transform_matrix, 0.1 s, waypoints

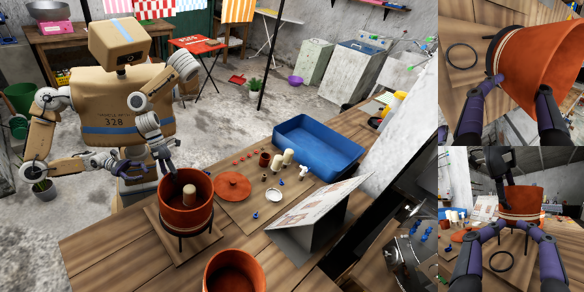R 356 21 192, 68 71 18, 73 -69 -2, 18, tips 0 -17 146, 0 17 146. L 453 126 226, 54 24 -81, 73 34 59, 8, tips 0 5 144, 0 -20 149. Base. Camera 1032 44 907, -70 30 -65, 33 94 9
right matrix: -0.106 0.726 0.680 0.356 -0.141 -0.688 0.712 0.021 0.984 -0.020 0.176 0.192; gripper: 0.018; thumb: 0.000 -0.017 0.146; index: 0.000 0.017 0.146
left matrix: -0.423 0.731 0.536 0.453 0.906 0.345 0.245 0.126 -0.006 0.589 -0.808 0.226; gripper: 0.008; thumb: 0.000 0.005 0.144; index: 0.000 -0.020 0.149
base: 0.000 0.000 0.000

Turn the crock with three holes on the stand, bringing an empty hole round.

right matrix: -0.097 0.732 0.675 0.355 -0.134 -0.681 0.720 0.021 0.986 -0.021 0.165 0.192
left matrix: -0.233 0.762 0.604 0.448 0.972 0.192 0.132 0.142 -0.015 0.618 -0.786 0.231; gripper: 0.000; thumb: 0.000 -0.017 0.129; index: 0.000 0.029 0.118
base: 0.000 -0.001 -0.001
